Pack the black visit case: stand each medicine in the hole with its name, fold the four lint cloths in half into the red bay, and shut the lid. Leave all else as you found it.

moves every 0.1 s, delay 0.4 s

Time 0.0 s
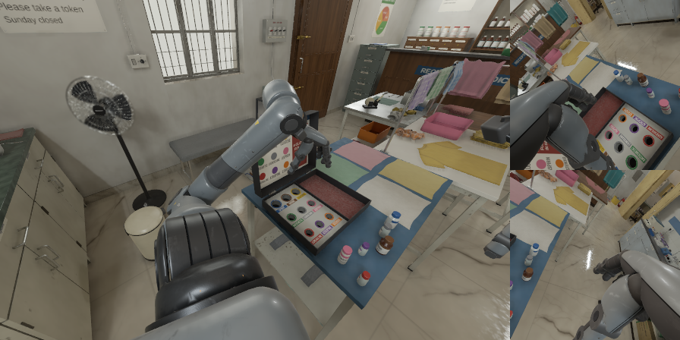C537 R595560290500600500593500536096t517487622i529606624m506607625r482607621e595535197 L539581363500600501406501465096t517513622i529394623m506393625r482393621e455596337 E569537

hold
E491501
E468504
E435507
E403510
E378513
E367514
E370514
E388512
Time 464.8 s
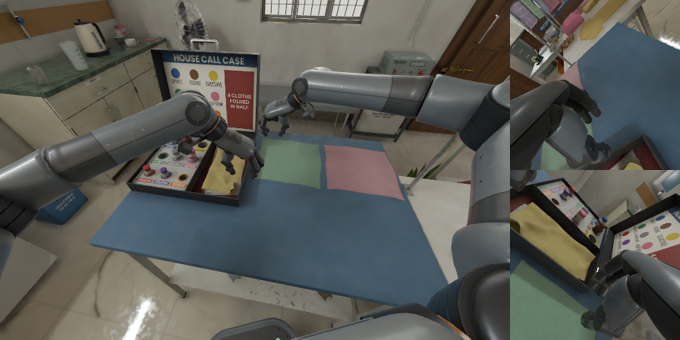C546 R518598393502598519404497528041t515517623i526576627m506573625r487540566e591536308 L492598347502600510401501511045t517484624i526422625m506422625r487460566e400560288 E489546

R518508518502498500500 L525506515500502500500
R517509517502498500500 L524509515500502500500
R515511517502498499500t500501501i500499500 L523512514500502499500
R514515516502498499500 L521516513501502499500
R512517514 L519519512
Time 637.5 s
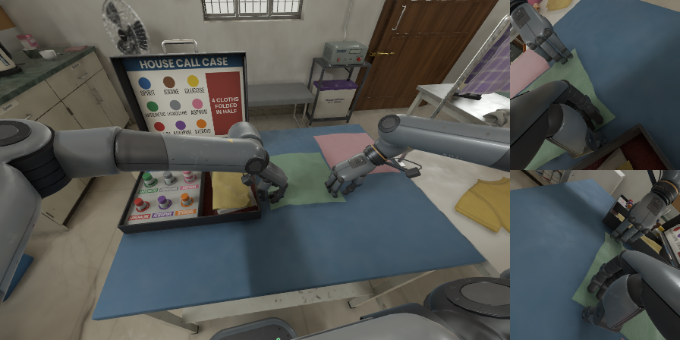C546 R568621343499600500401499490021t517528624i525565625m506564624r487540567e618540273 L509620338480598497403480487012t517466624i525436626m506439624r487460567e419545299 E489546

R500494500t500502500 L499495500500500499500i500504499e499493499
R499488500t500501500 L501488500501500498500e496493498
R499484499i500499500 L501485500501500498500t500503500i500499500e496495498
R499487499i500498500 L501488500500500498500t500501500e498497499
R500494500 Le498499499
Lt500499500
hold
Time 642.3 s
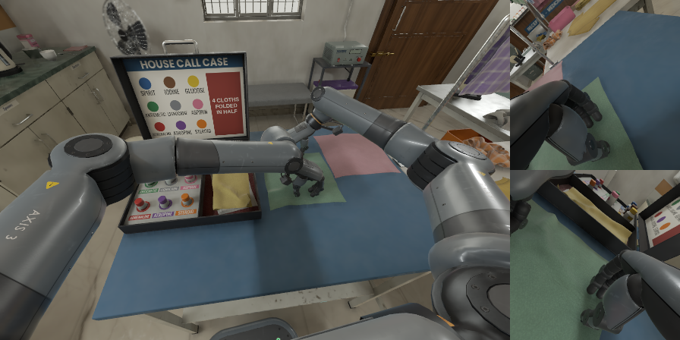C546 R536621386499600498401498487024t516524624i525562625m506566625r487540567e588564311 L540621344501600500401501488029t517478624i525432624m506433624r487460567e439553303 E489546

Rt501500500i500496501m500496501 Lt500495500i500505500m500504500
Ri500495500m500496500 Lt500494500i500505500m500504500
Ri500495499m500495500 Li499506500m500505500
Rm500494500 Lt500494500i499507499m500505500
Rm500495500 Lt500494500m500505500
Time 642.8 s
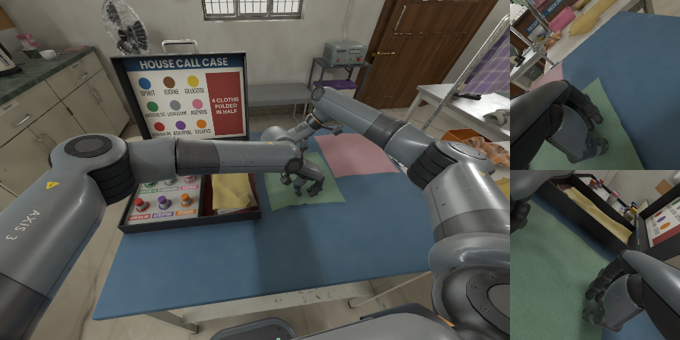C546 R536621386499600498401498487012t516527624i524553625m506558624r487540567e588564311 L541621344501600500401501488020t516474624i525437625m506439624r487460567e439553303 E489546

Rm500494500 Lt500494500i500502499m500505500
Rt500506499i500499500m500498499 Lt500494500i500499500m500505500
Rt501510498i500497499m500497498r500500498 Lt500493499m500505500
Rt501513497i500496498m500496497r500500497 Lt500494499m500505500
Lt501492498i500503499m500501499r500500499
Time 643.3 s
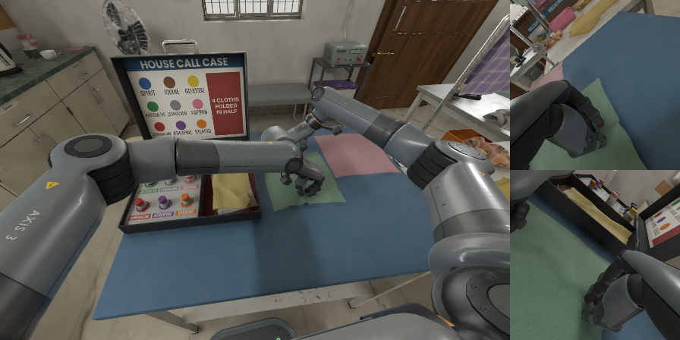C546 R536621386498600498401498487007t517527624i524547624m506552625r487540567e588564311 L541621344502600500401502488006t517467624i524443625m506446625r487460567e439553303 E489546

Rr500500497 Lt501488497i500506499m500502498r500500497
Rr500500497 Lt501486496i499506499m500502498
Rr500500497 Li500504499r500500497
Rr500500497 Li500503499m500504499r500500497
Rr500500497 Lr500500497
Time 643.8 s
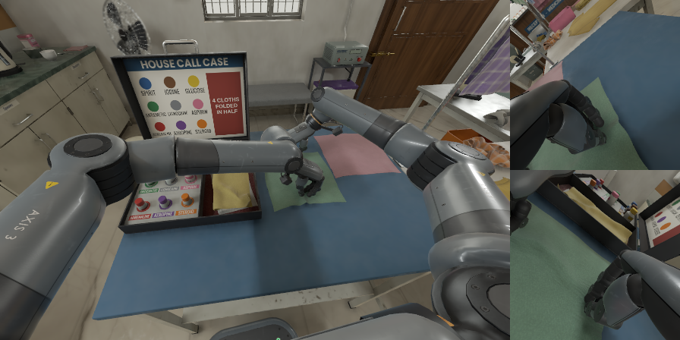C546 R536622386498600498401498487000t517535622i523547623m506547623r487540564e588564311 L540621344501600500401501488000t517462624i524443624m506452624r487460566e439553303 E489546

Lr500500497
Rr500501498 Lr500500497
Rr500501498
Lr500499497
Rr500501499
